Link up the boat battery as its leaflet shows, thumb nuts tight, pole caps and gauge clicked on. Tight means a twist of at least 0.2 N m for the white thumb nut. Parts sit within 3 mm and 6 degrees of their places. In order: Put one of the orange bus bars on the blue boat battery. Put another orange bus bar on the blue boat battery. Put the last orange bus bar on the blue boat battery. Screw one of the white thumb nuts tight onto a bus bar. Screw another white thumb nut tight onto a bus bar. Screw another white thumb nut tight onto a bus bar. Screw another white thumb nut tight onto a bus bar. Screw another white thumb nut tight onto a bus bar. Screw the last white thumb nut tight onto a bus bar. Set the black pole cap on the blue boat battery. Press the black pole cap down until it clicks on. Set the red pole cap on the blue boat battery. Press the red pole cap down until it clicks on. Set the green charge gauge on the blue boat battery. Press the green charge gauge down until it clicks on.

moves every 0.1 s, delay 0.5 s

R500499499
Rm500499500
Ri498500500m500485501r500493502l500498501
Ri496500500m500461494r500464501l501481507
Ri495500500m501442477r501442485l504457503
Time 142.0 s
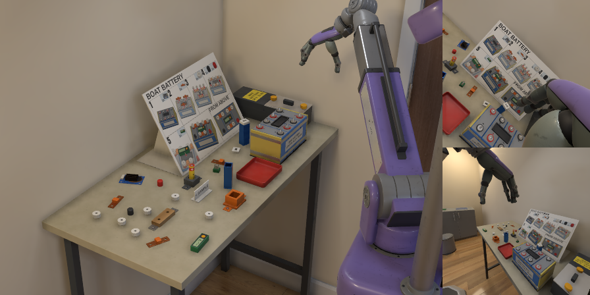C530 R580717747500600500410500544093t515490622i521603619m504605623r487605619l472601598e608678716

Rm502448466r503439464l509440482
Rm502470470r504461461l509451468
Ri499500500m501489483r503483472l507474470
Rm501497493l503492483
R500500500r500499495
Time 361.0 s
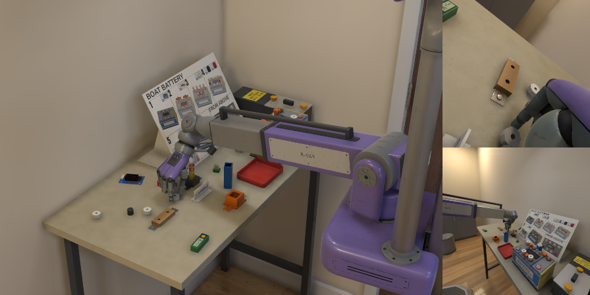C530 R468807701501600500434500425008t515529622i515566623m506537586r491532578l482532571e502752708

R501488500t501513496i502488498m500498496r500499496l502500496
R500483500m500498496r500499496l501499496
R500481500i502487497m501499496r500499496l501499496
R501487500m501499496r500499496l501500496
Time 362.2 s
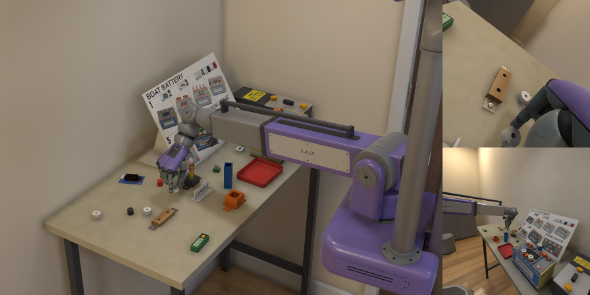C530 R468799701501600500434500425003t515531621i516565622m507532574r492528567l483530559e502745708

R533473532500512500500
R535472535500513500500
R536473537500512500500
R536475539501512500500
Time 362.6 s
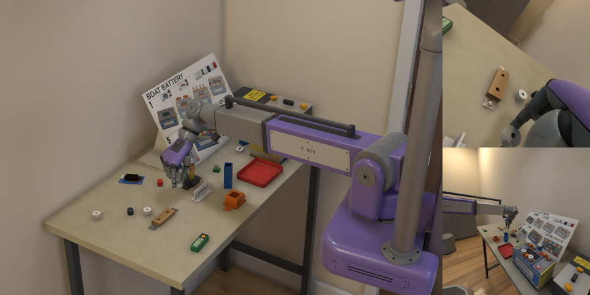C530 R473793706500600500429500430003t515531621i516565623m507532572r492528565l483531557e508740711

R536478540501512500500
R536481542501511499500
R536483543501511499500
R537485544501511500500
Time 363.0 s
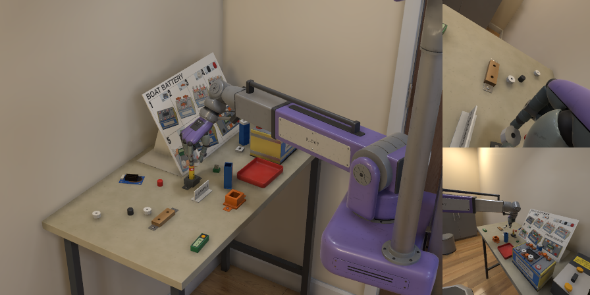C530 R488782721499600500417499444003t515531621i516565623m507533570r492529564l483531557e525731720

R537485543500509500500
R537486542500507500500
R538488543501507500500
R537491543501507499500
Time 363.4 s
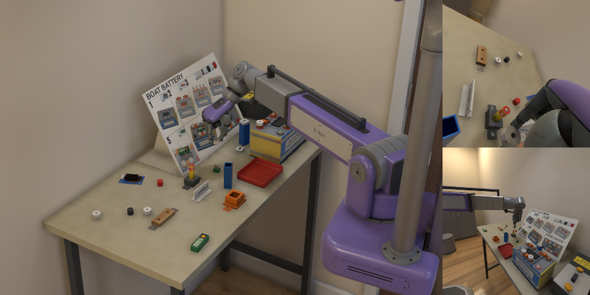C530 R504773739499600501409500459003t515531621i516565623m507533570r492529564l483531557e540723732

R537496543501506499500
R538501542501504500500
R536506537500502500500
R531509530
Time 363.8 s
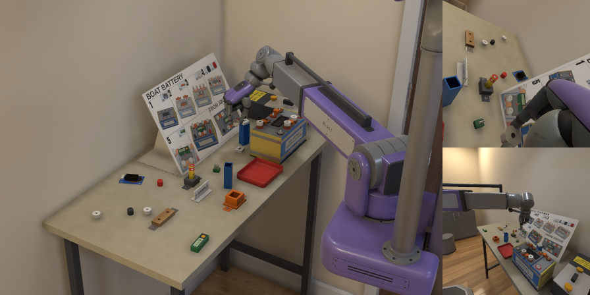C530 R520767758499600501404499471003t515531621i516565623m507533570r492529564l483531557e555719746

R522512520500501499500
R513514512
R507513506499500499500
R503508502
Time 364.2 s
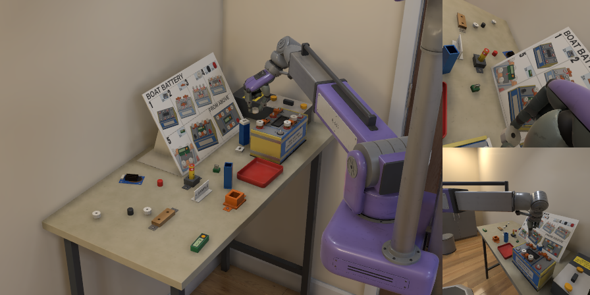C530 R536768776499600501403499477003t515531621i516565623m507533570r492529564l483531557e569719761

R500504500
hold
hold
hold
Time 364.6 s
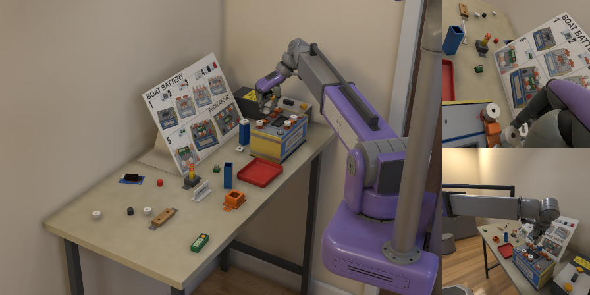C530 R543774783500600500402500478003t515531621i516565623m507533570r492529564l483531557e575724768

hold
hold
R500499498
hold
hold
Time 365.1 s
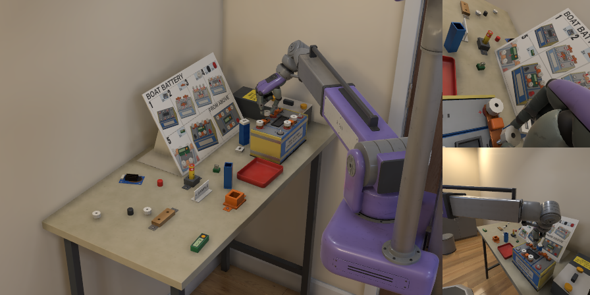C530 R543775783500600500402500478003t515531621i516565623m507533570r492529564l483531557e575725768

hold
R500501500
R500503500
R500505499
R500506499501500500500
R500505499
R500503499
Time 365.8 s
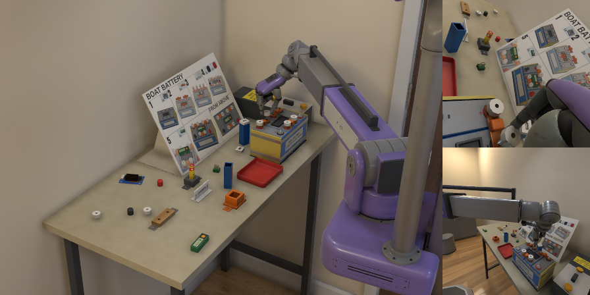C530 R543775783500600500402500478003t515531621i516565623m507533570r492529564l483531557e575725768

hold
hold
R500500500500522500500
R500499500500544501500
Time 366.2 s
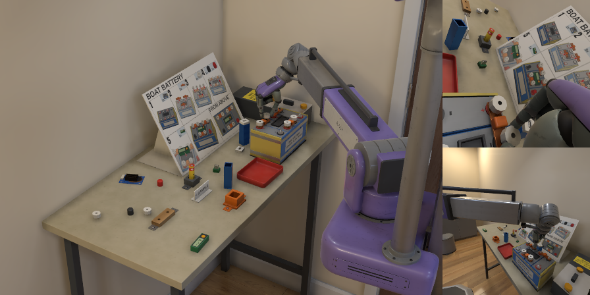C530 R543778783500600500402500478003t515531621i516565622m507533570r492529564l483531557e575727768

R500499499501551501500
R500499499501551500500
R500499499501552500500
R499499499501553501500
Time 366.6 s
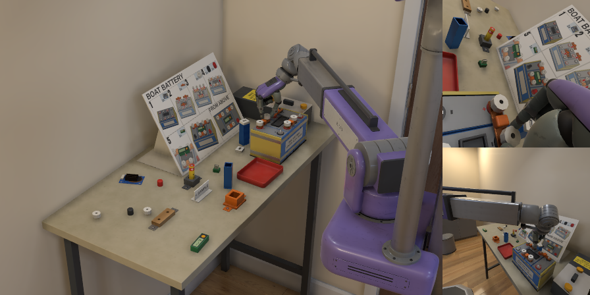C530 R543778783500600500400500491003t516531622i516564622m507533570r492529564l483531557e575728765

R499499499501553500500
R500500499500549499500t504513496l501500500
R500499499501530499500
R500499500501511499500
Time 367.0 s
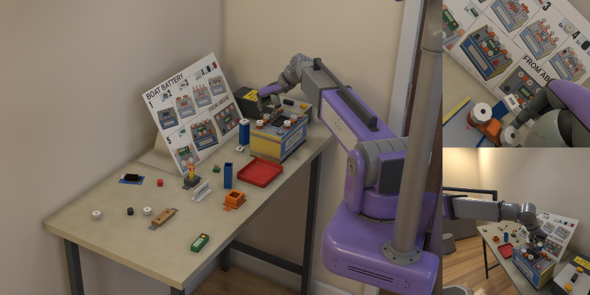C530 R543778783500600500422500563003t515531622i516564622m507533570r492529564l483531557e574728744

hold
hold
R499499499500498500500t503510497i501491498
R499498500500493500500t501503499i500497499
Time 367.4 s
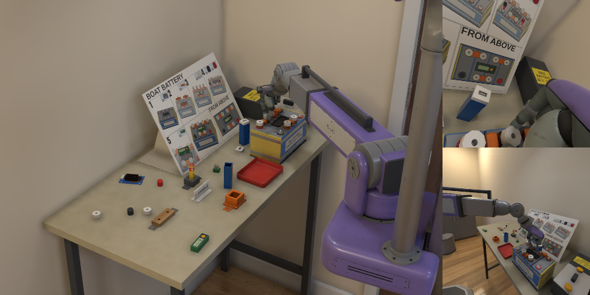C530 R543778783500600500476500597003t515531622i516564622m507533570r492529564l483531557e563727733

R499495500500476500500t500499500i500501500r500500501
R500493500501459501500r500500501
R501494500501452501500t500499500r500500499
R501497500500451500500i500501500r500500499
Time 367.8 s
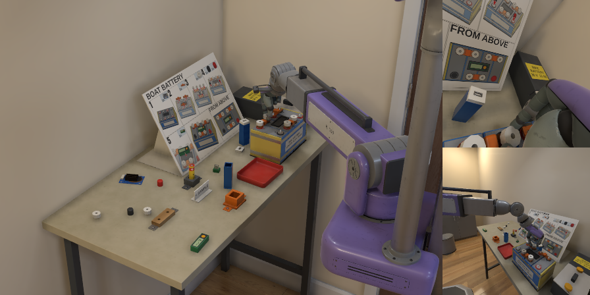C530 R543778783500600500477500597003t515531622i516565622m507533570r492529564l483531556e562727733

R501499500499450500500i500501500
R501499500499450501500i500500501
R501499500499450501500i500499500
R501500500499451500500i500498500
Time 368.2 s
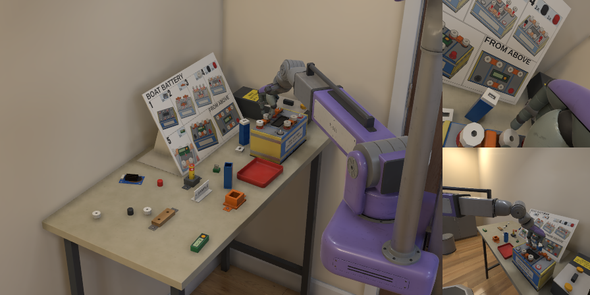C530 R543776783500600501432499573006t515528622i516566622m507533570r493529565l483531557e571726740

R500500500499450500500t500498500i499500500m500500503r499500503l500500502
R500500500499450500500t500502500i499502500m499503517r499502513l499502514
R500501499499450499500t500505500i500498500
R501502499499453499500i500496500r499502509
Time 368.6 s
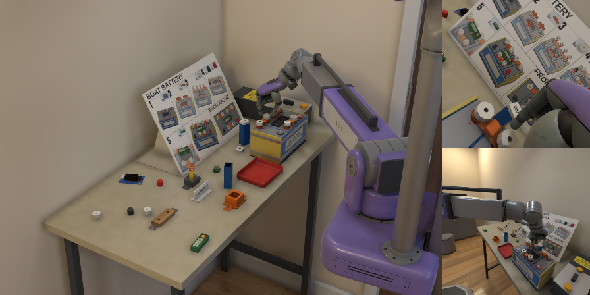C530 R543776783500600501400500508007t515528622i516566623m507533570r493529564l483531557e576726759

R501501499499468499500t499500500i500497500
R500501499499483499500t499503499i500499500m500501500
R500501499499492499500t500509497i501494499m500500497r500499497l501500499
R500500499500500499500t501514496i502489498m500498496r500499496l501499496
